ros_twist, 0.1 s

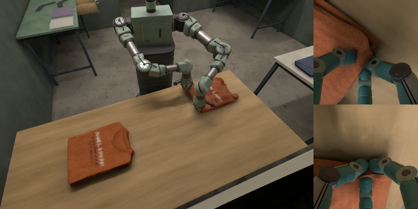R 343 228 19, -4 13 -99, -97 24 7, 5, tips 0 -5 147, 8 8 147, -12 7 142. L 542 271 19, -4 13 -99, 97 -24 -7, 5, tips 0 4 147, 18 -11 146, -5 -5 148. Base. Camera 1136 -69 893, -61 5 -79, 10 99 -2

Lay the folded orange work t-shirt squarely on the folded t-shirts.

right_twist: {linear: {x: 0.000, y: 0.001, z: -0.010}, angular: {x: 0.00, y: 0.00, z: 0.00}}
right_gripper: {position: 0.030}
right_thumb: {thumb_x: 0.000, thumb_y: 0.000, thumb_z: 0.000}
right_index: {index_x: 0.000, index_y: 0.000, index_z: 0.000}
right_middle: {middle_x: 0.000, middle_y: 0.000, middle_z: 0.000}
left_twist: {linear: {x: 0.000, y: 0.001, z: 0.004}, angular: {x: 0.00, y: 0.00, z: 0.00}}
left_gripper: {position: 0.039}
left_thumb: {thumb_x: 0.000, thumb_y: -0.030, thumb_z: -0.030}
left_index: {index_x: -0.029, index_y: 0.014, index_z: -0.036}
left_middle: {middle_x: 0.026, middle_y: 0.013, middle_z: -0.047}
cmd_vel: {linear: {x: 0.000, y: 0.000}, angular: {z: 0.00}}
